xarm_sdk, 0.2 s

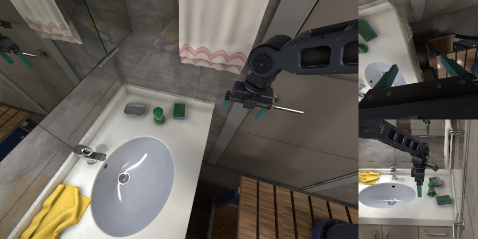R 431 387 1119, 0 0 -100, 0 -100 0, 110. Camera 50 505 1553, 55 16 -82, 29 -96 0
arm.set_servo_cartesian([431.0, 387.2, 1119.4, 180.0, 0.0, 0.0])
arm.set_gripper_position(850)

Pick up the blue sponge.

arm.set_servo_cartesian([432.2, 390.3, 1117.3, 180.0, -0.2, 0.3])
